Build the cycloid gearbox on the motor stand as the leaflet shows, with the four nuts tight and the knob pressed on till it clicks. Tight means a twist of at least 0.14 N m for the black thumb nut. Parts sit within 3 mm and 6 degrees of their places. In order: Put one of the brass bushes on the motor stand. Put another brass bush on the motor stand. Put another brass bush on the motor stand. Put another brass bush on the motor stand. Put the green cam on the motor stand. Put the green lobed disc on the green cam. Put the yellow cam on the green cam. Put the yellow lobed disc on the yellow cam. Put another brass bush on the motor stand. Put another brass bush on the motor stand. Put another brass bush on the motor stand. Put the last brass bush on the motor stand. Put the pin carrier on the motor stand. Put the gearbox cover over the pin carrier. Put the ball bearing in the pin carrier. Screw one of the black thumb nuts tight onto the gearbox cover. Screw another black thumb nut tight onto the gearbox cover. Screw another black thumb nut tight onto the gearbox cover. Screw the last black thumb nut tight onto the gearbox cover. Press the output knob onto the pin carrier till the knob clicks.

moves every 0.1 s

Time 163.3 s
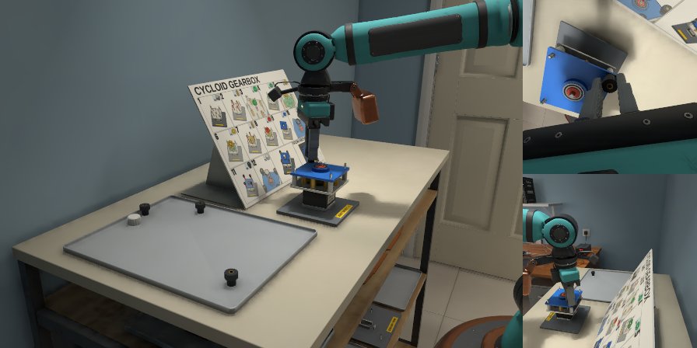C519 R525574496500600500486500599020

hold
hold
hold
hold
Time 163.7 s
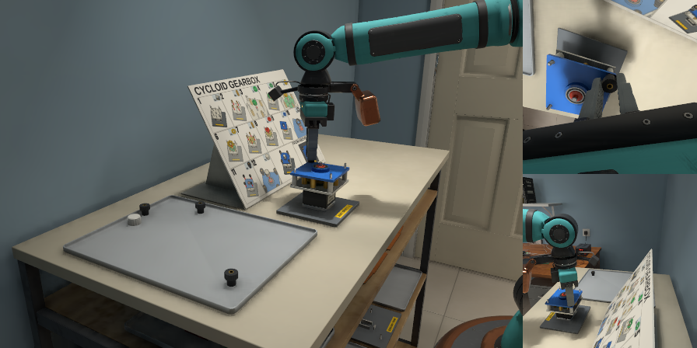C519 R525574496499600500498500600020

R501498500500477500515
R501498500500453500508
R501498500500434500500
R501499500500427500500
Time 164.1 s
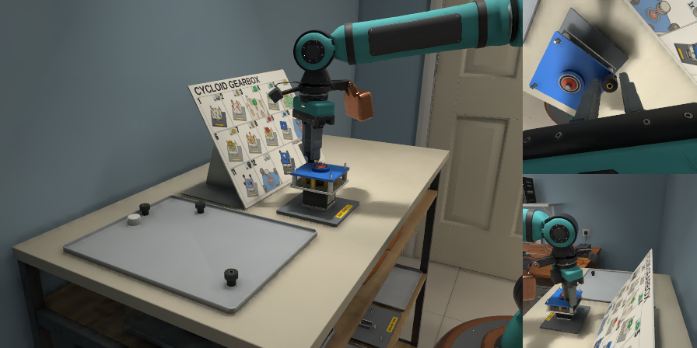C519 R525574496500600499462500593028

R502499500500424500500
R502499499501423500500
R502499499501423500500
R501499500501423500500
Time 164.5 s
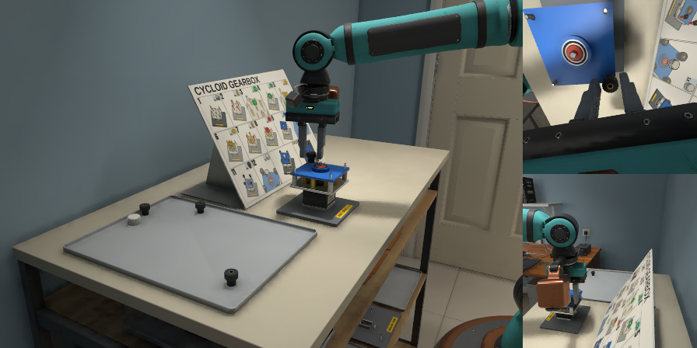C519 R525574495501600500403501525028

R501499500500423500500
R501499500500423501500
R502499500500423501500
R502498500500423501500
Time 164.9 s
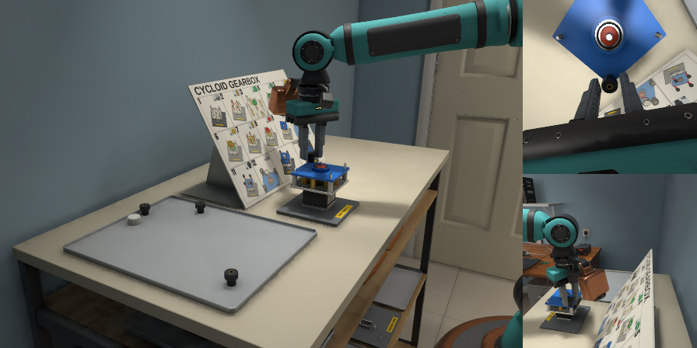C519 R525574495501600500416501445028

R502498500500423500500
R501499500500423500500
R501499500500423500500
R501499501500423500500
